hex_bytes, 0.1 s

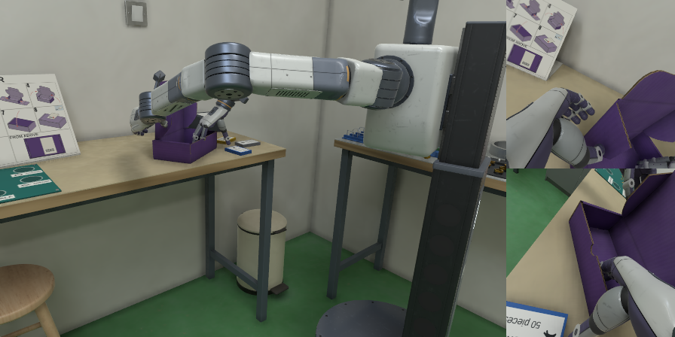R -132 344 1327, 7 100 6, -85 9 -52, 96, tips 16 -12 123, 21 105 124, 4 106 125, -12 107 122, -28 104 102. L -306 245 1199, 27 49 83, 95 -1 -30, 49, tips 13 -16 124, 21 -80 125, 4 -80 125, -13 -79 122, -27 -81 109. Camera 1186, 1 31 95, 100 -3 0

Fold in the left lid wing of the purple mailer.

8008008008008008000008008008008008008008008008008008008008008008008657EC85480B80D804B698067897E67F98417FA8008217FA800811800800812800
